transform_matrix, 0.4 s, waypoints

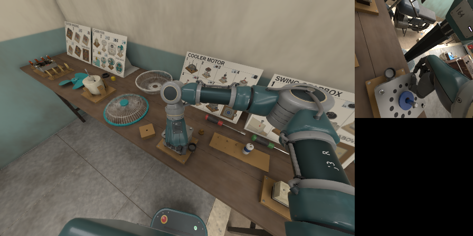R 368 55 113, 10 6 -99, -94 -33 -12, 4, tips 17 34 105, 19 63 109, 6 44 68, -10 41 60, -21 40 55. Base. Camera 129 15 566, 63 13 -76, 20 -98 0
matrix: 0.335 -0.937 0.101 0.368 -0.942 -0.331 0.061 0.055 -0.024 -0.115 -0.993 0.113; gripper: 0.004; thumb: 0.017 0.034 0.105; index: 0.019 0.063 0.109; middle: 0.006 0.044 0.068; ring: -0.010 0.041 0.060; little: -0.021 0.040 0.055
base: 0.000 0.000 0.000

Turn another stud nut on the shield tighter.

matrix: 0.336 -0.936 0.103 0.369 -0.942 -0.331 0.060 0.054 -0.022 -0.117 -0.993 0.112; gripper: 0.000; thumb: 0.019 0.049 0.098; index: 0.021 0.046 0.099; middle: 0.006 0.044 0.066; ring: -0.010 0.042 0.059; little: -0.021 0.041 0.054
